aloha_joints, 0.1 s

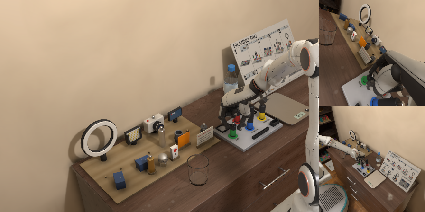R joints 33 15 115 38 52 -114, 557 -172 870, 0 0 -100, 86 51 1, 14, tips 18 41 176, 26 91 177, 10 63 100, -14 58 89, -31 57 80. Torso joints 442. Base. Camera -320 829 1862, 67 -49 -55, -62 -78 -7
[0.584, 0.259, 2.009, 0.656, 0.903, -1.984, 0.10, 0.018, 0.041, 0.176, 0.026, 0.091, 0.177, 0.010, 0.063, 0.100, -0.014, 0.058, 0.089, -0.031, 0.057, 0.080, 0.442, 0.000, 0.000, 0.000]

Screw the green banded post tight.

[0.584, 0.259, 2.009, 0.655, 0.903, -1.984, 0.03, 0.002, 0.050, 0.176, 0.040, 0.083, 0.177, 0.010, 0.063, 0.100, -0.014, 0.058, 0.089, -0.030, 0.057, 0.080, 0.442, 0.000, 0.000, 0.000]
